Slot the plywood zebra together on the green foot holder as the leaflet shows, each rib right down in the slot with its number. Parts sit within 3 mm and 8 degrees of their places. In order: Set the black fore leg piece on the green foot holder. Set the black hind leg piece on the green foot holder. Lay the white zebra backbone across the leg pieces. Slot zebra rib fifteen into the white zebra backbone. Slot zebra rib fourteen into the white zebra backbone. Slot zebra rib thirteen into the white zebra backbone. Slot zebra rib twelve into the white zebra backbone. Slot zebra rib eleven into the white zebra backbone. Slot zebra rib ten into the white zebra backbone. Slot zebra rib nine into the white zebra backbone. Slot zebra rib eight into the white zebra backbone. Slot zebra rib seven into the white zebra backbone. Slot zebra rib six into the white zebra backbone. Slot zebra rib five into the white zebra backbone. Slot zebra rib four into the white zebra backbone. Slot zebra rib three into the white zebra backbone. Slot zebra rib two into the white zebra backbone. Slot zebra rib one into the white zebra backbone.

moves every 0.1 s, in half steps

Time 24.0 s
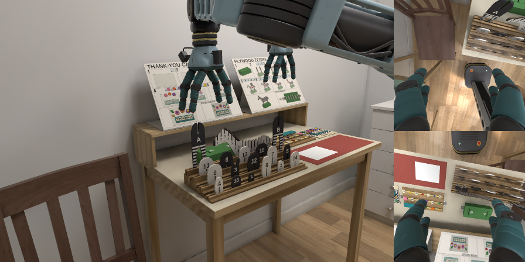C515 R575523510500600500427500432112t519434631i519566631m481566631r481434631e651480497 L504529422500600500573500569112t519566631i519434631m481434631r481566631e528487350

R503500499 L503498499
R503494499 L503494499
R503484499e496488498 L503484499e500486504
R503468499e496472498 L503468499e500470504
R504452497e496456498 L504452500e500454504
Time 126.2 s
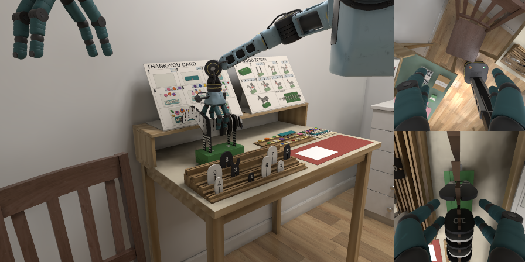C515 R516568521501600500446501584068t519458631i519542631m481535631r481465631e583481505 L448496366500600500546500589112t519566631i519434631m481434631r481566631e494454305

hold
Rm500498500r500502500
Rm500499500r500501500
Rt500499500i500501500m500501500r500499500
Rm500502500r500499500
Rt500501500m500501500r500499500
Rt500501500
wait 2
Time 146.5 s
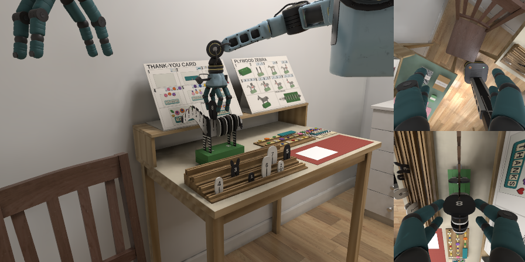C515 R517552521500600500445500584050t519467631i519533631m481540631r481460631e589473507 L448496366500600500546500589112t519566631i519434631m481434631r481566631e494454305

R503534499
R501534498
R503534499
R501530498
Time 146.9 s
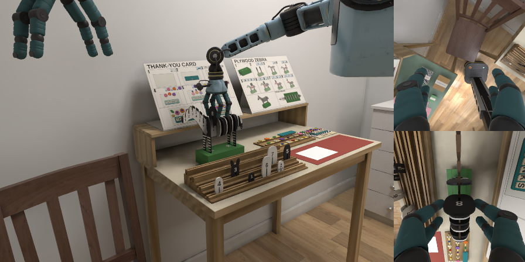C515 R517557521500600500445500584050t519467631i519533631m481540631r481460631e588475507 L448496366500600500546500589112t519566631i519434631m481434631r481566631e494454305

R504526497
R503520499
R503520499
R503520499502500501500
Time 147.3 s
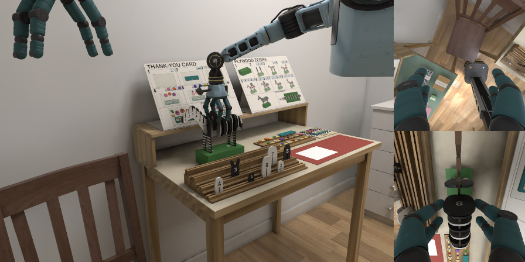C515 R517562521500600500445500584050t519467631i519533631m481540631r481460631e587477506 L448496366500600500546500589112t519566631i519434631m481434631r481566631e494454305

R503520499
R503518499
R503518499
R503518499
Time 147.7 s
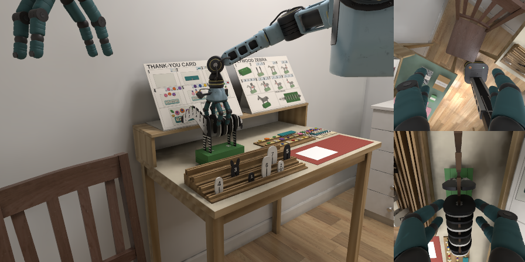C515 R517565521500600501445499584050t519467631i519533631m481540631r481460631e586478506 L448496366500600500546500589112t519566631i519434631m481434631r481566631e494454305

R501518498
R501516498
R501514498
hold
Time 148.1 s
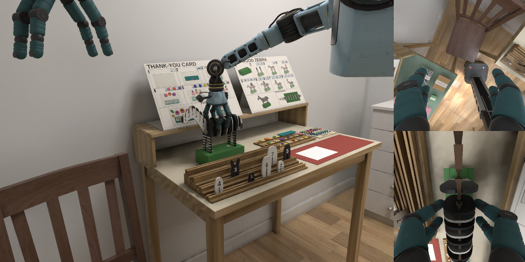C515 R517568521500600501445499584050t519467631i519533631m481540631r481460631e585479506 L448496366500600500546500589112t519566631i519434631m481434631r481566631e494454305

hold
hold
hold
Rt500500501i500499500
Rt500499500i500499500
